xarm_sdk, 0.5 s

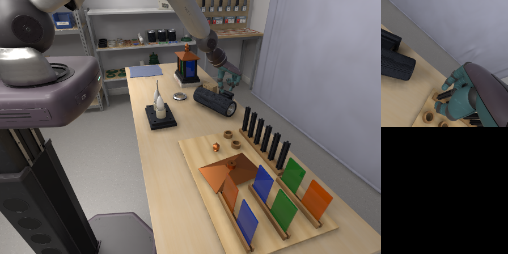R 587 321 210, 0 1 -100, 95 33 0, 14, tips 15 26 125, 15 67 125, 6 43 74, -10 40 66, -22 39 60. Base. Camera 367 -487 578, 7 82 -56, 100 -8 1
arm.set_servo_cartesian([586.6, 321.5, 210.5, 179.8, -0.5, 109.0])
arm.set_gripper_position(124)
arm.move_thumb(14.9, 26.4, 124.6)
arm.move_index(14.9, 67.4, 125.1)
arm.move_middle(6.0, 43.3, 74.2)
arm.move_ring(-10.0, 40.4, 65.9)
arm.move_little(-21.7, 39.3, 59.7)
base.move(0.0, 0.0, 0.0)

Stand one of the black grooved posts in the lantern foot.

arm.set_servo_cartesian([676.4, 275.5, 174.0, 180.0, 0.1, 103.3])
arm.move_thumb(14.4, 26.3, 124.7)
arm.move_index(14.6, 67.6, 125.0)
arm.move_middle(5.9, 43.3, 74.2)
arm.move_ring(-10.0, 40.4, 66.0)
arm.move_little(-21.5, 39.3, 59.8)
base.move(-0.1, 0.0, 0.0)
